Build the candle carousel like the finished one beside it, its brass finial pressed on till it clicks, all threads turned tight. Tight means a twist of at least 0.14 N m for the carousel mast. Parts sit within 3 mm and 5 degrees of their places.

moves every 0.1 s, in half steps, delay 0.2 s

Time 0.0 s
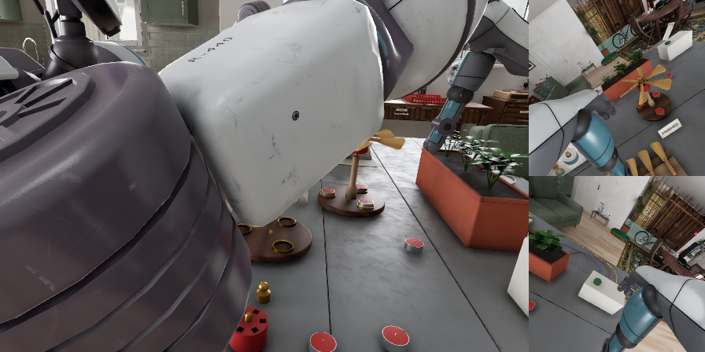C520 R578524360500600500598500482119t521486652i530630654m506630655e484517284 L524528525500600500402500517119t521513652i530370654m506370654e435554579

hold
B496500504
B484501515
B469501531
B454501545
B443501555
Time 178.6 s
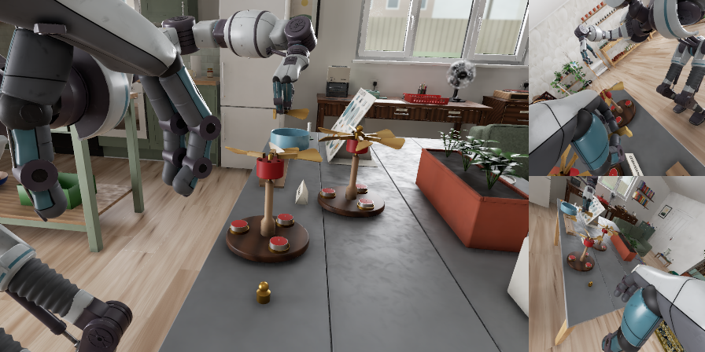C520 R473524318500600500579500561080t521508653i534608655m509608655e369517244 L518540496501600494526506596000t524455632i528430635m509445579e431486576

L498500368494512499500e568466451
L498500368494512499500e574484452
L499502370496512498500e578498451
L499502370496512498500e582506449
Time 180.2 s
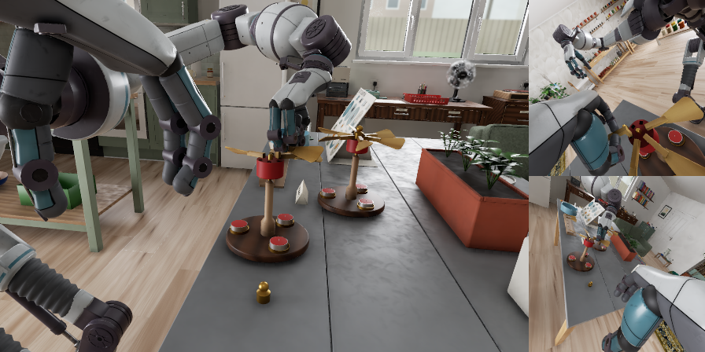C520 R473524318500600500579500561080t521508653i534608655m509608655e369517244 L516547417501599489551509585000t524455632i528430635m509445579e479480540

L502504499495500503500
L503510498492500505500e508534509
L503514498e512540507
L504512499e508528505
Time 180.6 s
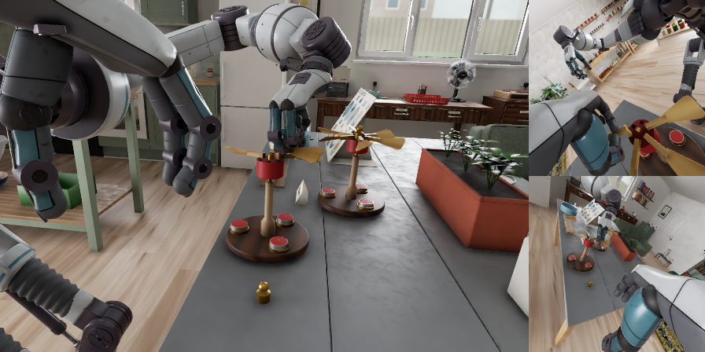C520 R473524318500600501579500561080t521508653i534608655m509608655e369517244 L516547416500599487551511585000t524455632i528430635m509445579e479481540

L502512499e503518505
L500512500
L499514498
L500514500
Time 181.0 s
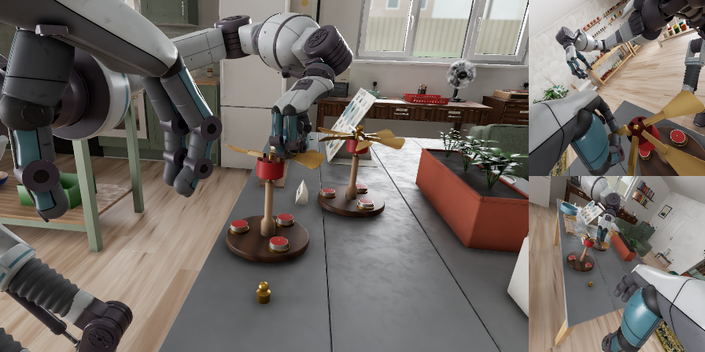C520 R474524318500600500579500561080t521508653i534608655m509608655e369517244 L517550416499599485551513585000t524455632i528430635m509445579e481487541

L500514500
L500510500
L500506500
hold
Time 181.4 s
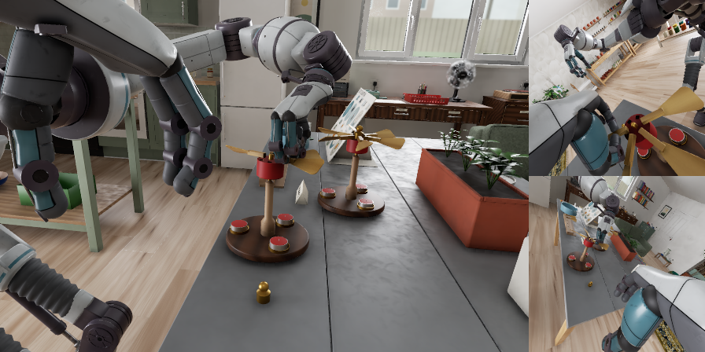C520 R474524318500600500579500561080t521508653i534608655m509608655e369517244 L517553416499599485551513585000t524455632i528430635m509445579e481488542

hold
L501498502500494500500t502493497i501507496
L503498505500486500500t500498499i500503499
L505498511500472500500t500501500i500499500
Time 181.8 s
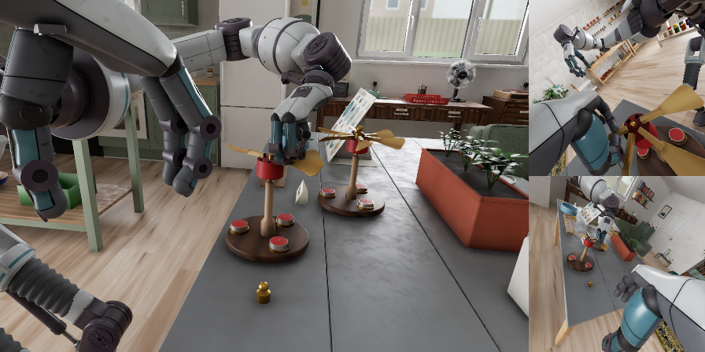C520 R473524318500600501579500561080t521508653i534608655m509608655e369517244 L517553416499599485551513585000t524455632i528430635m509445579e481489542

L508500516500458500500
L508498523500442500500t500501500i500499500
L507500526499434498500t500501500i500499500
L503498527499434498500t500503500i500497500
